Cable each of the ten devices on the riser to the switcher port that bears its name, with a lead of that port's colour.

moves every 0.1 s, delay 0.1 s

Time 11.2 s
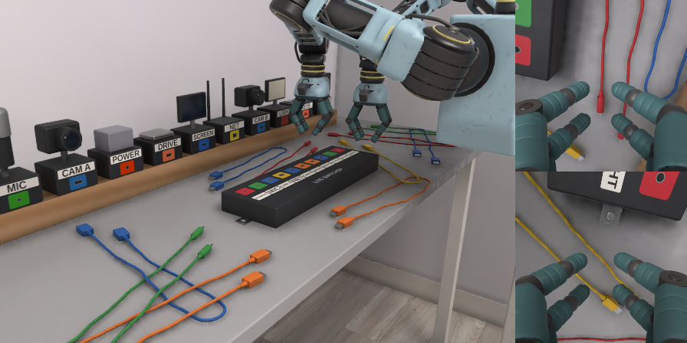C519 R570578550500600500409500541024t519480631i519520631m481520631r481480631e629483576 L534576556500600500409500541016t519516629i519484629m481484629r481516629e520498483

hold
hold
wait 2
R500499499 L500499499
hold
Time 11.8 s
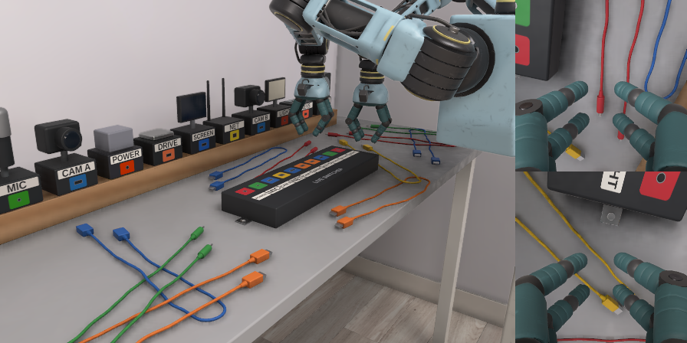C519 R570578550500600500409500541024t519480631i519520631m481520631r481480631e629483576 L534576556500600500409500541024t519520631i519480631m481480631r481520631e520498483

hold
L499512497503502498500
L498524495506503497500
L498534495507504497500
L499536497
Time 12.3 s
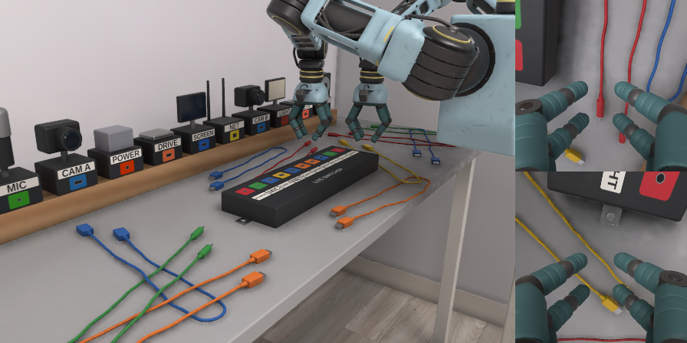C519 R570578550500600500409500541024t519480631i519520631m481520631r481480631e629483576 L533582555502600504410500543024t519520631i519480631m481480631r481520631e518501481

L500530499
L501523500e499511503
L501514500e501506504
Le501502502
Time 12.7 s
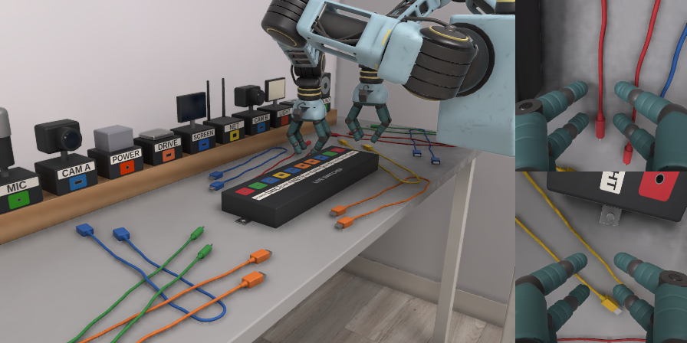C519 R569578550500600500409500541024t519480631i519520631m481520631r481480631e629483576 L533589555503600506410500544024t519520631i519480631m481480631r481520631e516505482

hold
hold
hold
Lt500484498i500513498m500501500r500499500
Lt500482498i500516496
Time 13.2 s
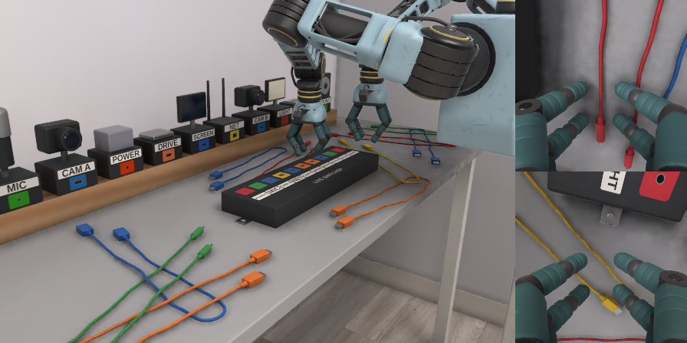C519 R570578549500600500409500541024t519480631i519520631m481520631r481480631e629483576 L533590555503600506410500544024t519520631i519480631m481480631r481520631e517505482

Lt500487499i500513497
Lt500493499i500508498
hold
Li500505498
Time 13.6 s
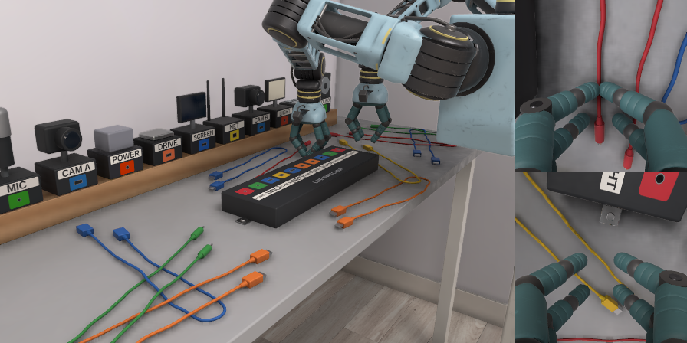C519 R569578549500600500409500541024t519480631i519520631m481520631r481480631e629483576 L533590555503600507410500544000t519505630i519491629m481481631r481520631e517505482

hold
hold
hold
L501498500491500504500
L502496502482500509500
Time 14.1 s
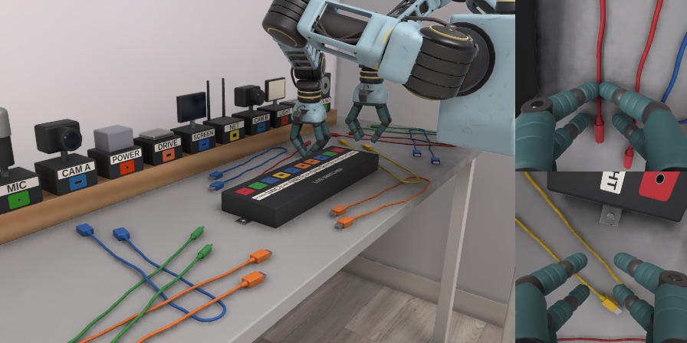C519 R569578549500600500409500541024t519480631i519520631m481520631r481480631e629483576 L533590555503600506410500544000t519505630i519491629m481481631r481519631e517505483

L503494504474500513500
L504493504472500514500
L504494503479500510500
L503496501488500506500
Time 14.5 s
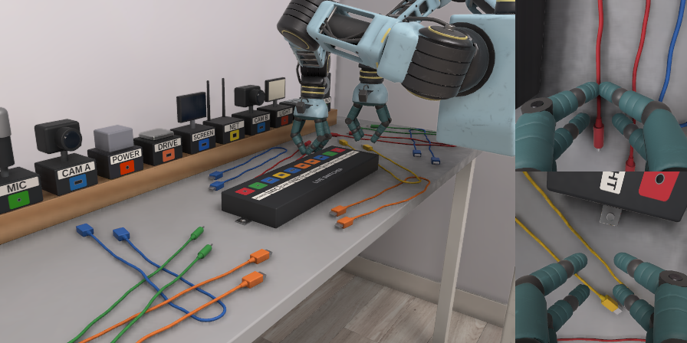C519 R570578550500600500409500541024t519480631i519520631m481520631r481480631e629483576 L533589556490598481410500544000t519505630i519491629m481481631r481519631e529509496

hold
hold
hold
hold
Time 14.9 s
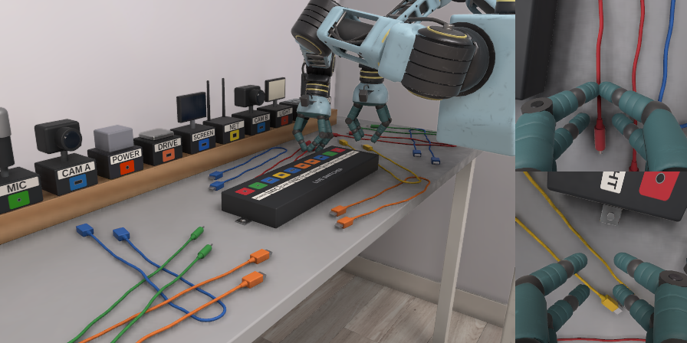C519 R570578549500600500409500541024t519480631i519520631m481520631r481480631e629483576 L533588556487596474410500544000t519505630i519491629m481481631r481519631e532510498

Lm500508500r500492500
Lm500516496r500484496
Lm500517495r500483495
Lm500513495r500487495
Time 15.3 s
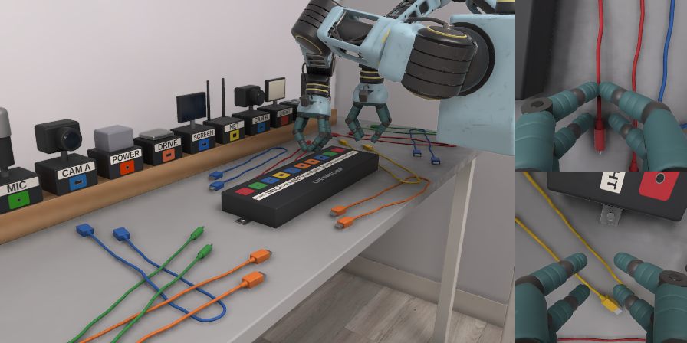C519 R570578550500600500409500541024t519480631i519520631m481520631r481480631e629483576 L533588556487596474410500544000t519505630i519491629m481487630r481513630e532510498

Lm500516493r500484493
Lm500517491r500483491
Lm500517491r500483491
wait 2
L500483496501500499500e497488494
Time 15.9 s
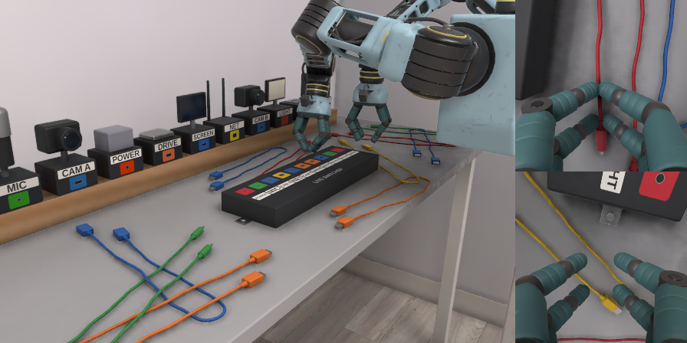C519 R570578550500600500409500541024t519480631i519520631m481520631r481480631e629483576 L533588556487596474410500544000t519505630i519491629m481491629r481509629e532510498

L497467490504500498500e489473484
L490453474509499496500
R498499500 L484450456514499493500
R484499508 L478456440517500491500
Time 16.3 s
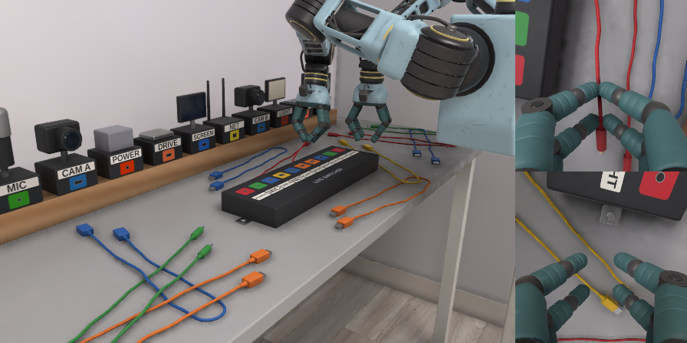C519 R570578550500600500409500541024t519480631i519520631m481520631r481480631e629483576 L532579552489597479410500544000t519505630i519491629m481491629r481509629e528503494

R466498518 L476464432518500491500e452471401
R447498529 L479474437514500492500e465483411
R434498538 L484482449509500494500
R427498543e455534490 L492489468
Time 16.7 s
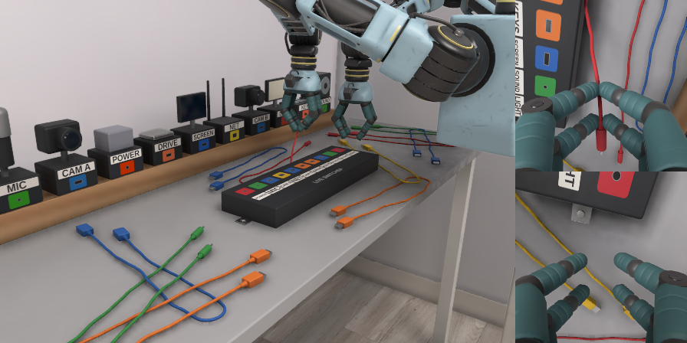C519 R556577557501600500409501541024t519480631i519520631m481520631r481480631e622489576 L524568532499600499410499544000t519504630i519491629m481491629r481509629e511492460

R427498544e452538485 L496494483
R436498538e456536481
R449498530e463533481 L500499497500500500500
R468498518
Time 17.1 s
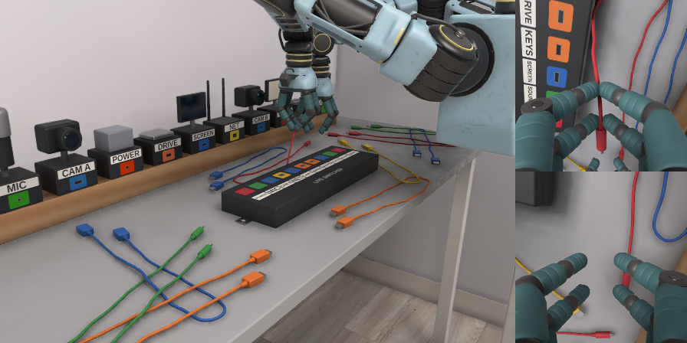C519 R535577570501600499409502541024t519480631i519520631m481520631r481480631e608500571 L523566528500600500410500544000t519504630i519491629m481491629r481509629e510491455

hold
hold
R499499501
hold
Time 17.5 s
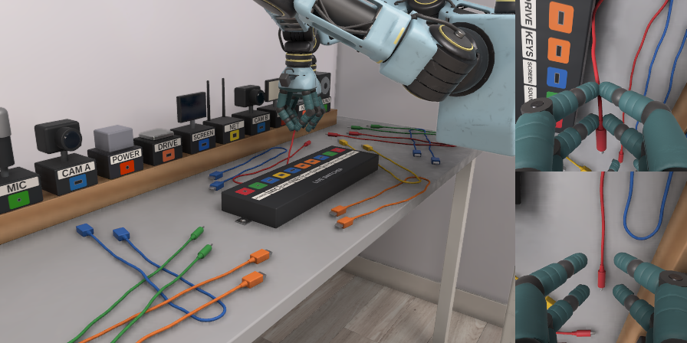C519 R531577572501600500409501541024t519480631i519520631m481520631r481480631e605503569 L523566527500600500410500544000t519504630i519491629m481491629r481509629e510491454

L501500500
hold
hold
hold
R502499501
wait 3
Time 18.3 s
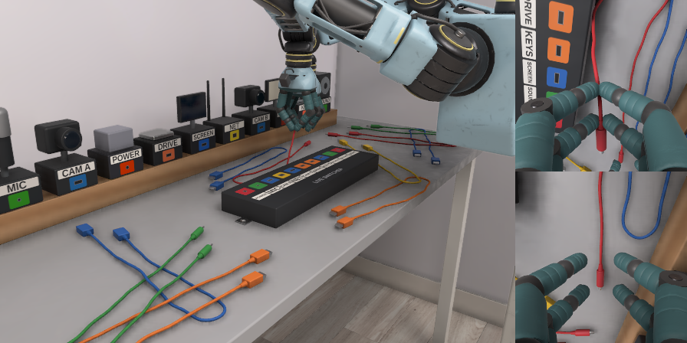C519 R531577572500600500409500541024t519480631i519520631m481520631r481480631e605503569 L523566527500600500410500544000t519504630i519491629m481491629r481509629e510491454

hold
R501512499504501499500
R500524497506503497500e490517494
R500534497507503497500
R500535498
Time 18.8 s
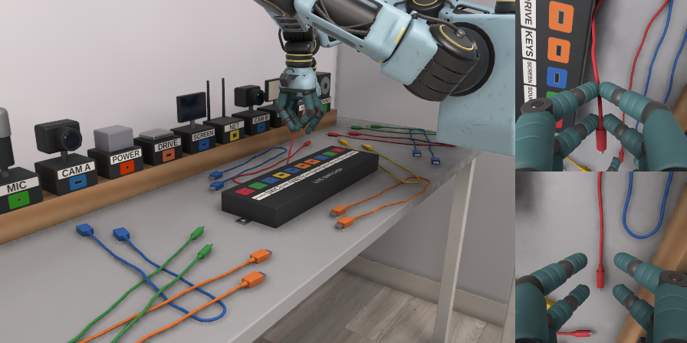C519 R531580572501600503409500542024t519480631i519520631m481520631r481480631e604504569 L523566527500600500410500544000t519504630i519491629m481491629r481509629e510491454

R501529500503501499500
R502522500
R502513500
hold
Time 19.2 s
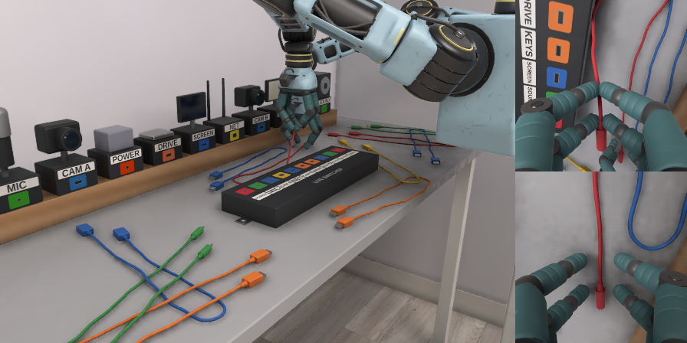C519 R530589572504600507410501544024t519480631i519520631m481520631r481480631e601510568 L523566527500600500410500544000t519504630i519491629m481491629r481509629e510491454

hold
hold
R502503500i500501501
R502501500
hold
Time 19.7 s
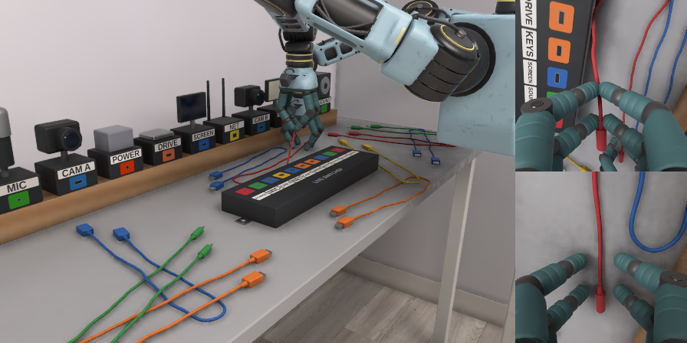C519 R530590572503600507410500544024t519480631i519520631m481520631r481480631e602511568 L523566527500600500410500544000t519504630i519491629m481491629r481509629e510491455

Rt500499501
Ri500502501
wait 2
Rt500516498i500486498
Rt500520496i500485497
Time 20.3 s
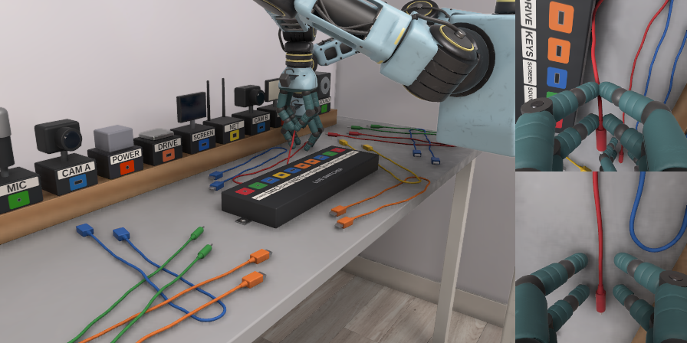C519 R531590572503600507410500544024t519480631i519520631m481520631r481480631e602511568 L523566527500600500410500544000t519504630i519491629m481491629r481509629e510491454

Rt500516497i500487497
Rt500508498i500493498
Ri500494498
hold
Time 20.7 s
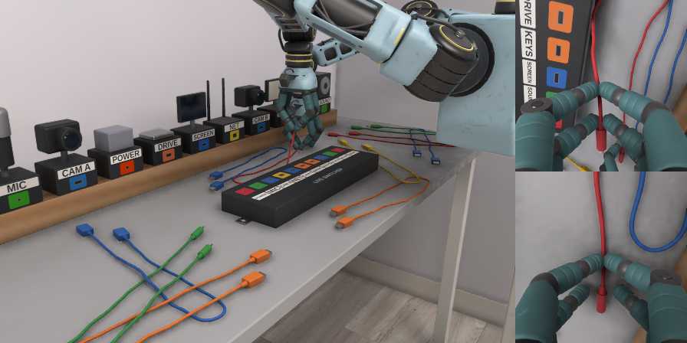C519 R531590572503600507410500544000t519496629i519510630m481520631r481480631e602511568 L523566527500600500410500544000t519504630i519491629m481491629r481509629e510491454

hold
hold
hold
R502498500491500504500
R503496502481500509500
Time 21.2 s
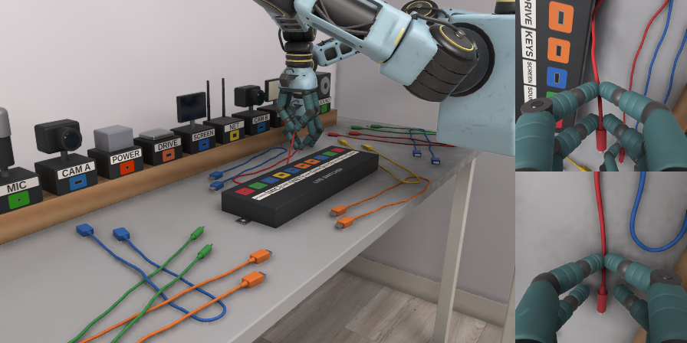C519 R531590572503600507410500544000t519496629i519510630m481520631r481480631e602511568 L523566527500600500410500544000t519504630i519491629m481491629r481509629e510491454

R503494504473500513500
R504493505472500514500
R503494504479500511500 L502499500
hold
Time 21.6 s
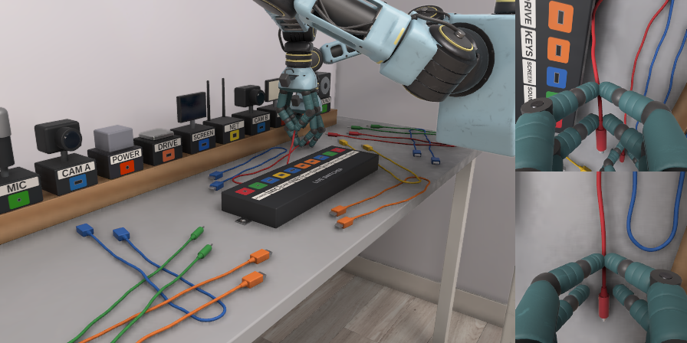C519 R531589573491598481410501544000t519496629i519510630m481520631r481480631e609514576 L523566527500600500410500544000t519504630i519491629m481491629r481509629e510491454

hold
R501499499498500501500t500504498
hold
hold
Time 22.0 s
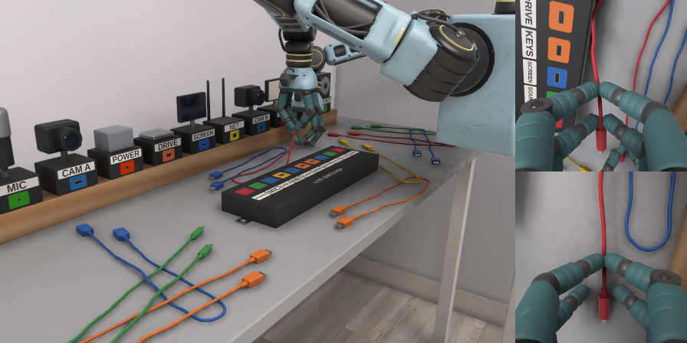C519 R531588573488596474410500544000t519496629i519510630m481520631r481480631e612516579 L523566527500600500410500544000t519504630i519491629m481491629r481509629e510491454

Rm500492500r500508500
Rm500484496r500516496
Rm500483495r500517495
Rm500486495r500514495
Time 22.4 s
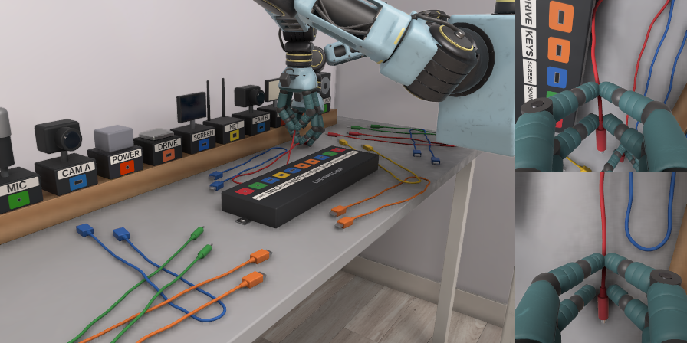C519 R531588573488596474410500544000t519496629i519510630m481511630r481489630e612516579 L523566527500600500410500544000t519504630i519491629m481491629r481509629e510491454

Rm500483492r500517492
Rm500482491r500518491
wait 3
R501488500e499492498
R501477500
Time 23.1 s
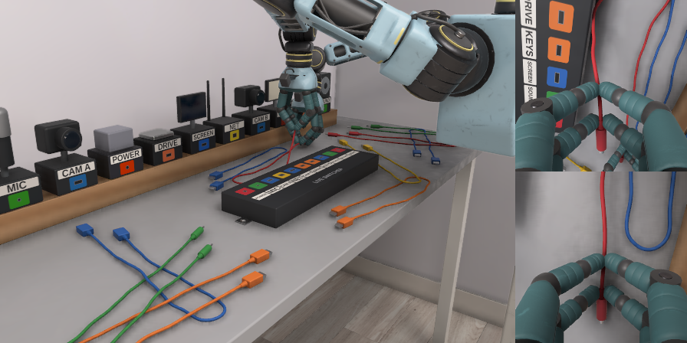C519 R531588573488596474410500544000t519496629i519510630m481509630r481492629e612516579 L523566527500600500410500544000t519504630i519491629m481491629r481509629e510491454

R501468500
R501467499
R501475499
hold
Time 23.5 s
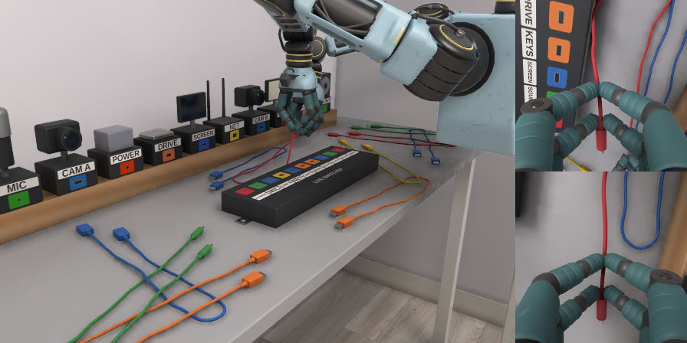C519 R531580573487596474410500544000t519496629i519510630m481509630r481492629e613511579 L523566527500600500410500544000t519504630i519491629m481491629r481509629e510491454

hold
hold
hold
R502485500500498501500 L501493499
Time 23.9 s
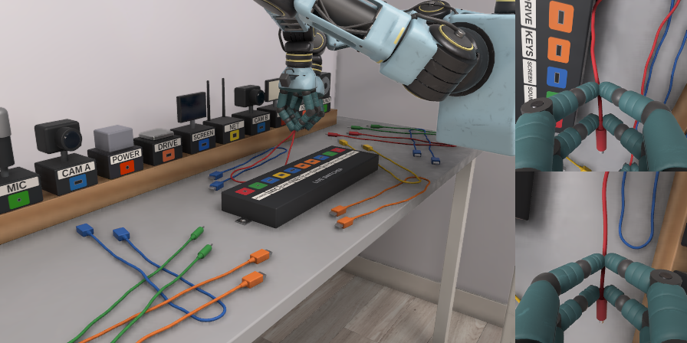C519 R531577573488596474410500544000t519496629i519510630m481509630r481492629e613510579 L523566527500600500410500544000t519504630i519491629m481491629r481509629e510491454

R502471500501494504500 L501485499
R502459500503484510500e513482504 L501475499500498500500
R502454499506473517500e519479507 L501467500500495500500
R502452498510461524500 L500461500500490500500
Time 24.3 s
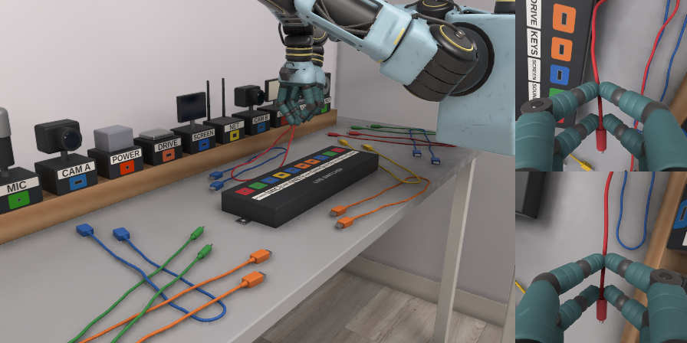C519 R531567573483595474405491531000t519497629i519510630m481509630r481492629e617505580 L523560527500600500409500542000t519504630i519491629m481491629r481509629e511490453

R502453497514454528500 L498458499500485499500
R500455495517450530500 L495457498499481499500e508486495
R499458494520449530500 L491457496499478499500e508486495
R497461491523449530500 L486458495499475499500e508486494
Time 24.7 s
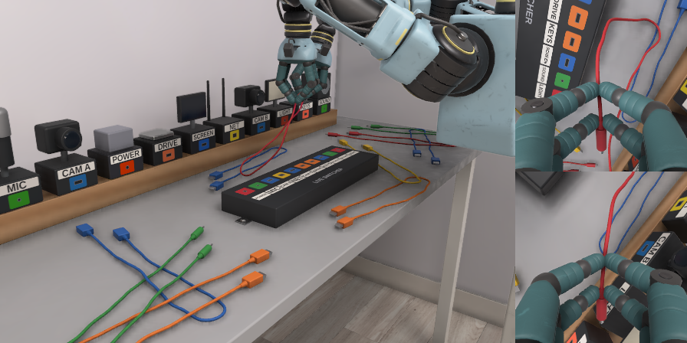C519 R531554572468592477408465486000t519497629i519510630m481509630r481492629e624502584 L522549527501600500404501528000t519504630i519491629m481491629r481509629e512487451

R495463489526450530500 L482460494499474499500e507488494
R494464487528452530500 L478462492499473499500
R492466485531453529500 L475465491499473499500
R491467483533454529500e512499504 L471468490499473499500
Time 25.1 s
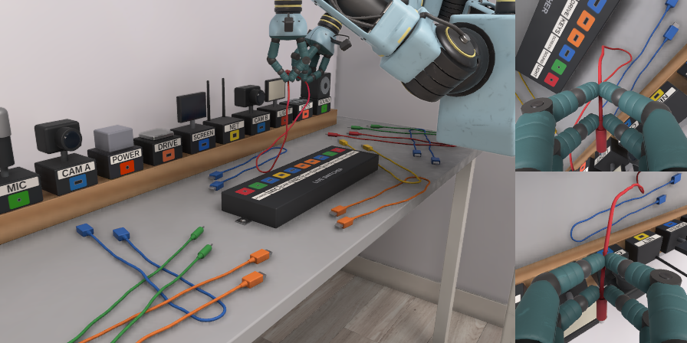C519 R528543569451585480445452432000t519497629i519510630m481509630r481492629e631501586 L516537525502600500400502500000t519504630i519491629m481491629r481509629e514483449

R489469481536455528500e509498502 L468471490499473499500
R487469478538457528500e506495500 L466474489499475499500
R485470475540459527500e501496499 L465476488499476499500
R483469472542462526500 L464477488499479499500
